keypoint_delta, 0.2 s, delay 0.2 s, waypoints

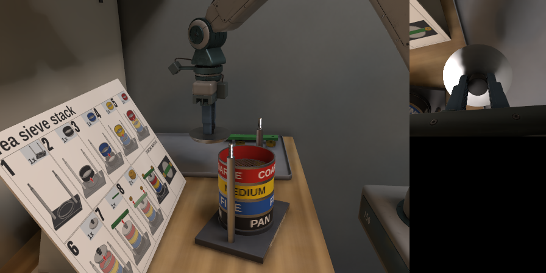R 4 263 794, -1 100 1, 28 -1 96, 27. Base. Camera 397, -1 34 94, 100 3 0

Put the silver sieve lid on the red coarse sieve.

R508460410508499526493500474 B500500501
